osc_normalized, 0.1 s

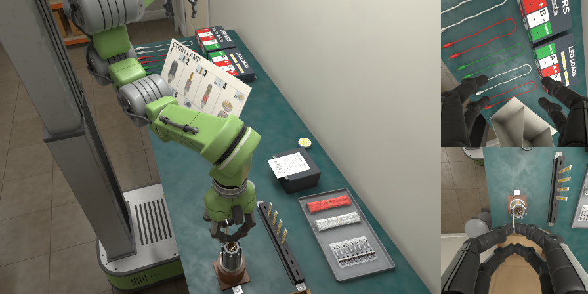R 223 -591 1042, 1 0 -100, 100 -1 1, 0, tips 18 -6 146, 18 6 146, -18 5 146, -18 -5 146. L 369 437 1039, 8 -7 -99, 92 -39 10, 80, tips 18 48 147, 18 -48 147, -18 -48 147, -18 48 147. Base. Camera 100 -925 1656, 21 66 -72, 95 -31 -1

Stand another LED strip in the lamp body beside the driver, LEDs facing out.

[-0.004, 0.000, -0.028, 0.000, 0.000, 0.000, 1.00, 0.000, 0.000, 0.000, 0.000, 0.000, 0.000, 0.000, 0.000, 0.000, 0.000, 0.000, 0.000, 0.000, 0.000, 0.000, 0.000, 0.000, 0.000, -0.27, 0.000, 0.000, 0.000, 0.000, 0.000, 0.000, 0.000, 0.000, 0.000, 0.000, 0.000, 0.000, 0.000, 0.000, 0.000]
